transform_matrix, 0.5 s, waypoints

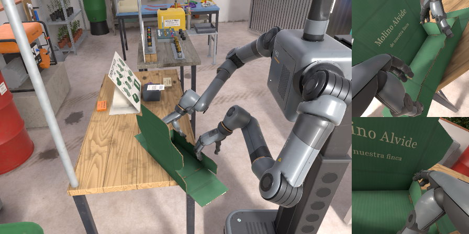R 549 -137 880, 1 29 -96, 100 8 4, 96, tips 17 -31 112, 31 123 112, 6 124 113, -20 124 110. L 367 3 909, 0 -1 -100, -99 -11 0, 57, tips 17 -10 124, 27 -83 124, 6 -84 124, -16 -84 121. Base. Camera 451 849 1655, 5 -83 -55, -100 -4 -3
right matrix: -0.090 0.996 0.011 0.549 0.955 0.084 0.286 -0.137 0.283 0.036 -0.958 0.880; gripper: 0.096; thumb: 0.017 -0.031 0.112; index: 0.031 0.123 0.112; middle: 0.006 0.124 0.113; ring: -0.020 0.124 0.110
left matrix: 0.105 -0.994 0.002 0.367 -0.994 -0.105 -0.010 0.003 0.010 -0.001 -1.000 0.909; gripper: 0.057; thumb: 0.017 -0.010 0.124; index: 0.027 -0.083 0.124; middle: 0.006 -0.084 0.124; ring: -0.016 -0.084 0.121
base: 0.000 0.000 0.000

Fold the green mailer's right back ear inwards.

right matrix: -0.101 0.995 0.021 0.550 0.954 0.091 0.284 -0.137 0.281 0.048 -0.959 0.892; thumb: 0.016 -0.020 0.117; middle: 0.006 0.124 0.114
left matrix: 0.105 -0.994 -0.001 0.369 -0.994 -0.105 -0.010 0.003 0.010 0.002 -1.000 0.908; gripper: 0.035; thumb: 0.017 -0.020 0.124; index: 0.026 -0.072 0.125; middle: 0.006 -0.073 0.124; ring: -0.015 -0.073 0.121
